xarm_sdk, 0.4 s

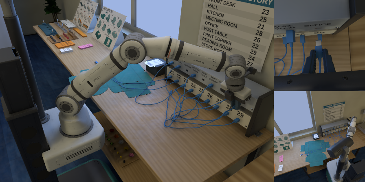R 629 -447 164, 36 1 -93, 0 -100 -1, 14. Base. Camera -147 -878 745, 45 71 -55, 84 -54 0
arm.set_servo_cartesian([629.1, -447.3, 164.2, -179.7, -21.0, 0.2])
arm.set_gripper_position(106)
base.move(0.0, 0.0, 0.0)

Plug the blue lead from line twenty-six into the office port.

arm.set_servo_cartesian([637.3, -447.7, 164.0, -179.8, -21.1, 0.2])
arm.set_gripper_position(0)
base.move(-0.1, 0.0, 0.0)
